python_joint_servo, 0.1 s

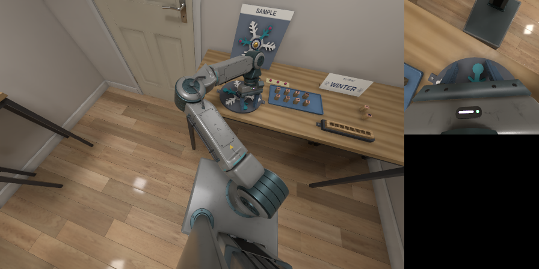R joints -57 75 -86 100 -128 -92 110, 496 38 828, -37 -21 -90, -49 87 0, 65. Torso joints 416. Base. Head 14 63. Camera -15 166 1407, 44 11 -89, 25 -97 0
arm.servo_j([-0.995, 1.318, -1.504, 1.740, -2.227, -1.610, 1.916])
arm.gripper.move(0.065)
torso.move(0.416)
base.move(0.000, 0.000, 0.000)
head.move(0.248, 1.099)

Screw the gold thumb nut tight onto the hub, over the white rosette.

arm.gripper.move(0.025)
